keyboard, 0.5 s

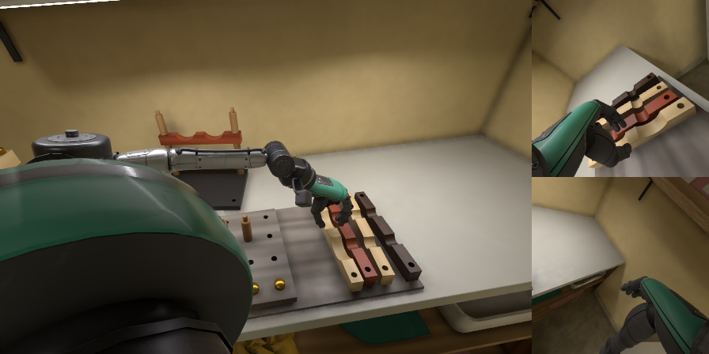R 408 186 79, 0 100 0, 82 0 57, 96, tips 15 -12 123, 21 106 124, 4 106 125, -13 107 122, -28 104 102. L 129 441 434, 8 100 2, -98 8 -18, 28, tips 15 -25 124, 23 -68 126, 6 -68 125, -10 -40 66, -21 -39 59. Base. Head 56 33. Camera 519, -3 57 82, 100 6 0

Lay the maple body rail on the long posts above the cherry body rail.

L> d5 f9 s6 e2
